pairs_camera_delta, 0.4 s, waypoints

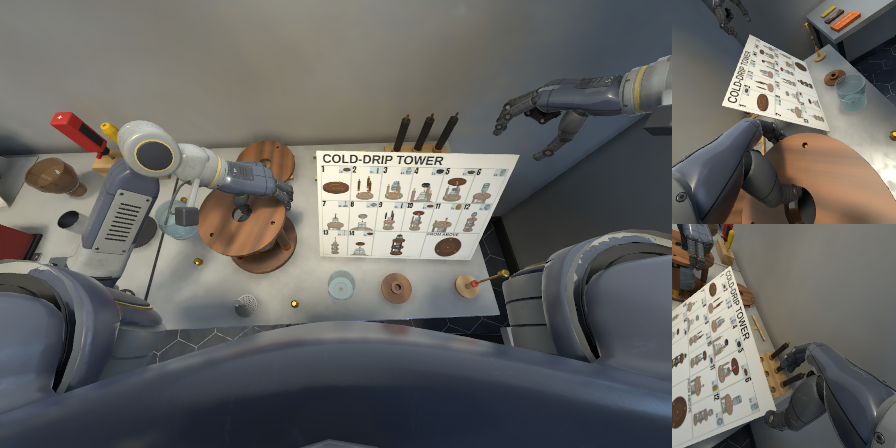R 348 -158 455, -4 37 93, -68 -69 25, 67, tips 15 5 124, 24 88 125, 6 88 126, -10 40 66, -21 39 59. L -155 -36 542, -1 42 91, -96 24 -12, 67, tips 14 -8 125, 24 -90 125, 7 -90 125, -10 -43 56, -22 -42 51. Base. Head -3 66. Camera 663, 0 -41 -91

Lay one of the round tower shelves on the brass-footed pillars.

R: position x=+0 y=+0 z=+0 grip=-1 thumb thumb_x=+0 thumb_y=+0 thumb_z=+0 index index_x=+1 index_y=+0 index_z=+0 middle middle_x=+0 middle_y=+1 middle_z=+0 ring ring_x=+0 ring_y=+0 ring_z=-1 little little_x=+0 little_y=+0 little_z=+0 | L: position x=+0 y=+1 z=+1 rotation rx=-0.1 ry=-0.1 rz=-0.1 grip=-15 thumb thumb_x=+5 thumb_y=-51 thumb_z=-16 index index_x=-3 index_y=+26 index_z=-3 middle middle_x=-1 middle_y=+30 middle_z=-7 ring ring_x=+0 ring_y=+0 ring_z=+0 little little_x=+0 little_y=+0 little_z=+0 | base forward=+0 left=+0 turn_left=+0.0
